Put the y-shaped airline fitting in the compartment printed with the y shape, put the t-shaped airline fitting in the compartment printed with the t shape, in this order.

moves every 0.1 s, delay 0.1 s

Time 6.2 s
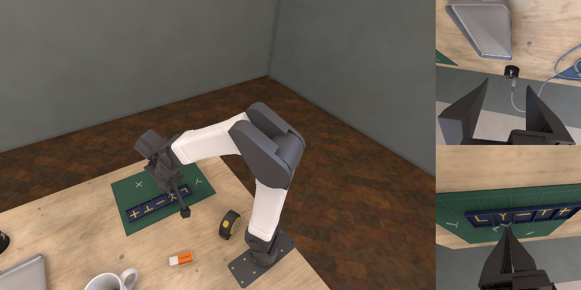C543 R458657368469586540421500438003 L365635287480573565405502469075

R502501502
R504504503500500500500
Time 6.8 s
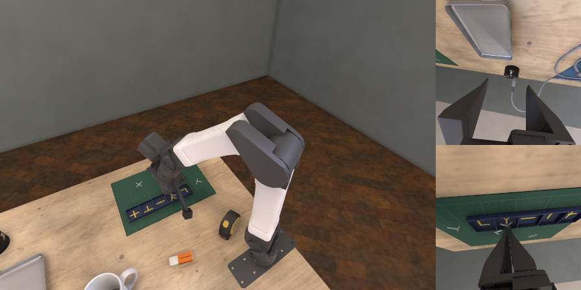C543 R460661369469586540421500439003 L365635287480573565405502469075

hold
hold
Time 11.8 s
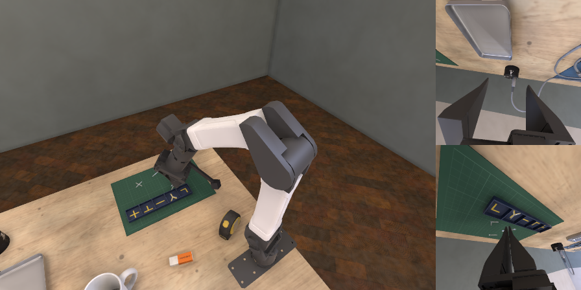C543 R460653367452587511477500403003 L365635287480573565405502469075

R459506472501507501500
R470512479501505501500
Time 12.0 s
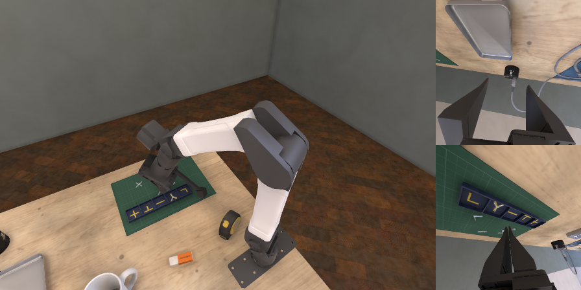C543 R451653361452586514472500404003 L365635287480573565405502469075

R481513487501504501500
R490509494
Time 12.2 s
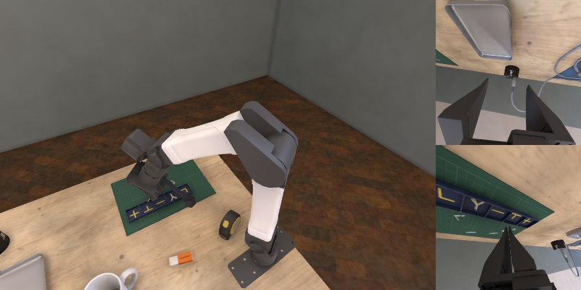C543 R446655357452586516469501405003 L365635287480573565405502469075

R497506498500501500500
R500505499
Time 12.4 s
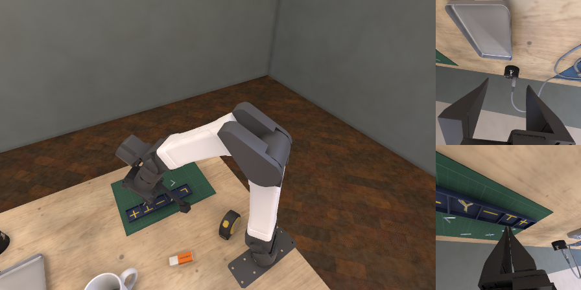C543 R444656357451586517468501405003 L365635287480573565405502469075

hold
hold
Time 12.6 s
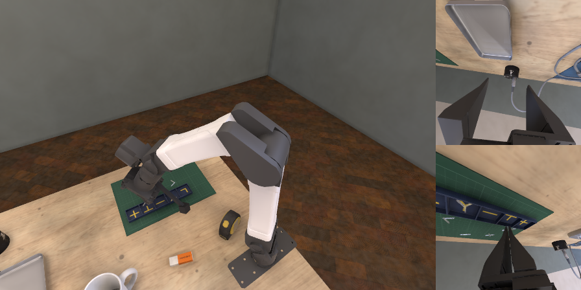C543 R444657356451586517468501405003 L365635287480573565405502469075

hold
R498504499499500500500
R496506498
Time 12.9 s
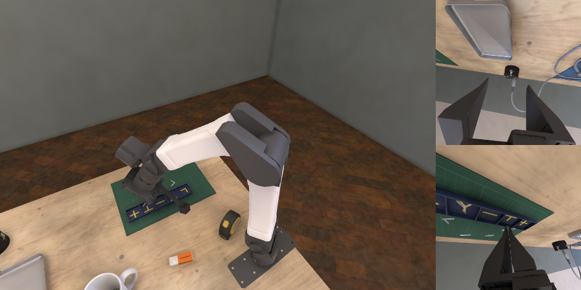C543 R444657356451586517468501405003 L365635287480573565405502469075

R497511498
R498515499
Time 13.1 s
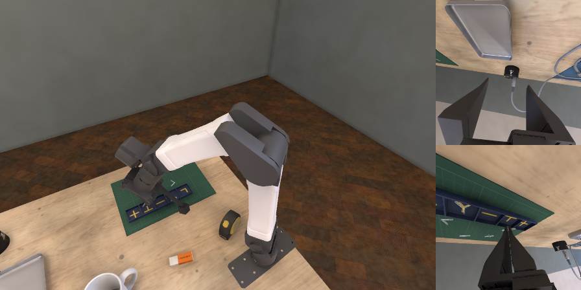C543 R443658356451586517468500405003 L365635287480573565405502469075

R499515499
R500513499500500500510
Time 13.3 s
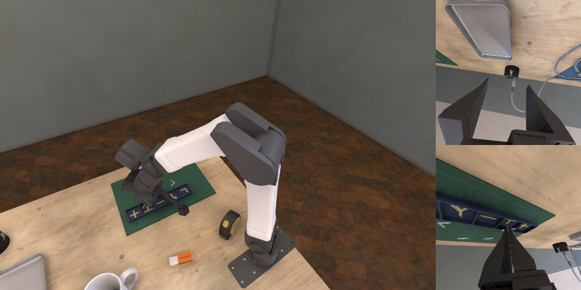C543 R443661356451586517468500405003 L365635287480573565405502469075

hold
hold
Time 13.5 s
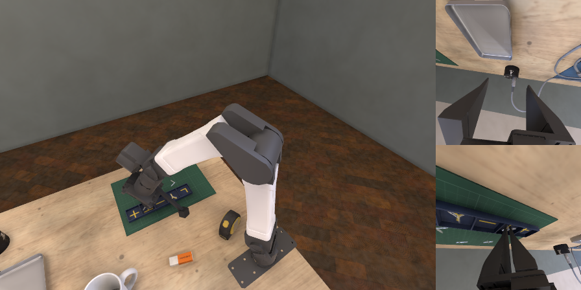C543 R443662356451586517468500405013 L365635287480573565405502469075

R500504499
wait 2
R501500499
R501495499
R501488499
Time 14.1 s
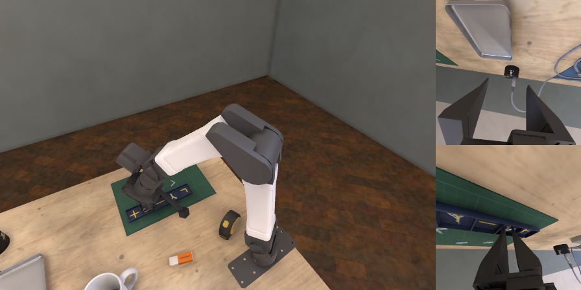C543 R443662356451585517468500405013 L365635287480573565405502469075

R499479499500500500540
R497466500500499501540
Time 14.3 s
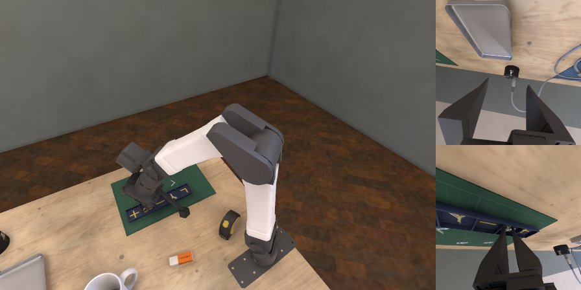C543 R444660356452586516468500405015 L365635287480573565405502469075

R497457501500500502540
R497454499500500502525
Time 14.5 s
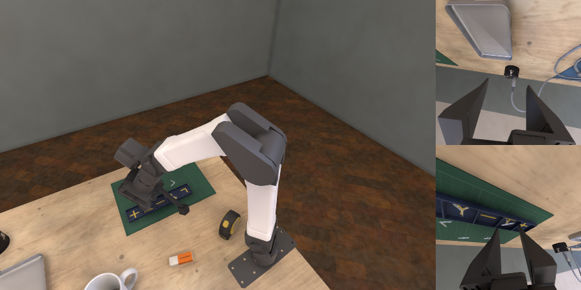C543 R443654356452586516468500405062 L365635287480573565405502469075

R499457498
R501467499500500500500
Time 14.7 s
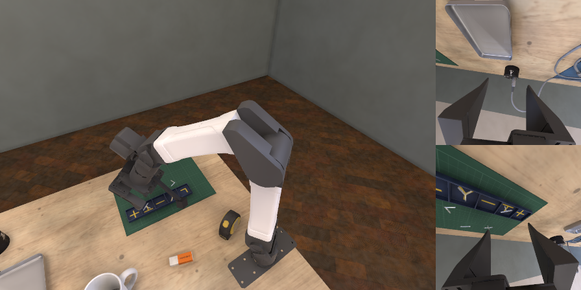C543 R443646356451586516468500405075 L365635287480573565405502469075

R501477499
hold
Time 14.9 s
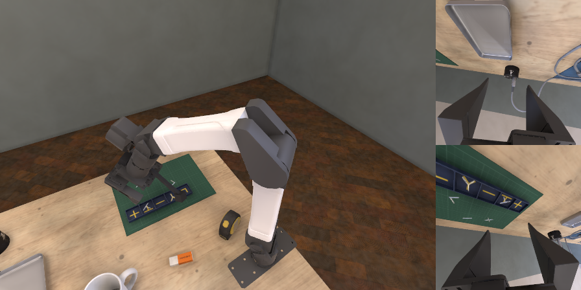C543 R443640356451586516468500405075 L365635287480573565405502469075

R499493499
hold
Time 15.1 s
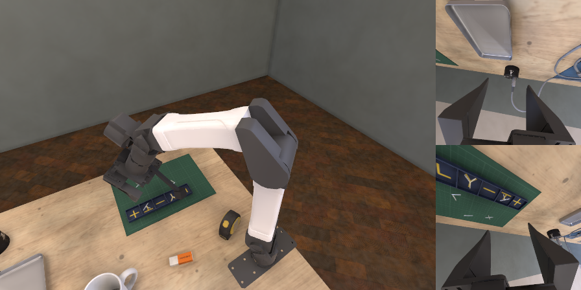C543 R443639356451586516468500405075 L365635287480573565405502469075

hold
hold
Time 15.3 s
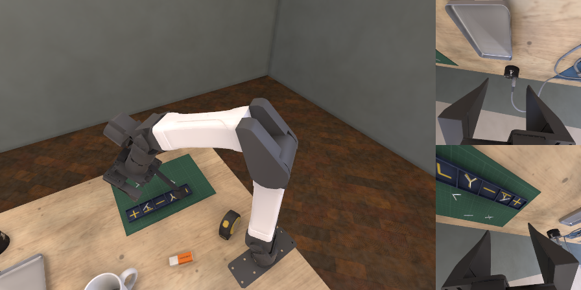C543 R443639356451586516468500405075 L365635287480573565405502469075

hold
hold
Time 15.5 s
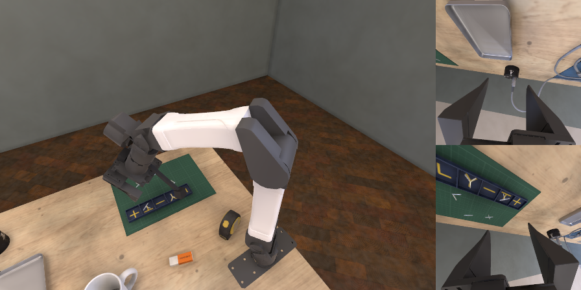C543 R443639356451586516468500405075 L365635287480573565405502469075

hold
hold
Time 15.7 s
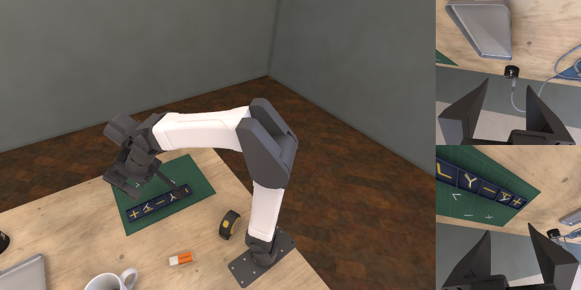C543 R443639356451586516468500405075 L365635287480573565405502469075

hold
hold
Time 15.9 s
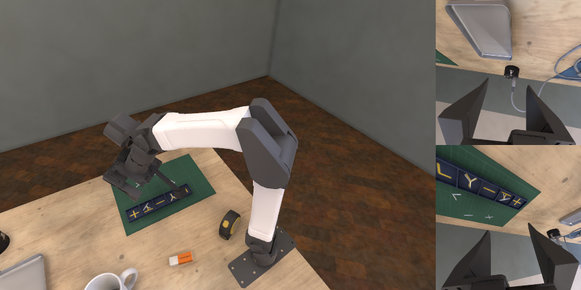C543 R443639356451586516468500405075 L365635287480573565405502469075

done
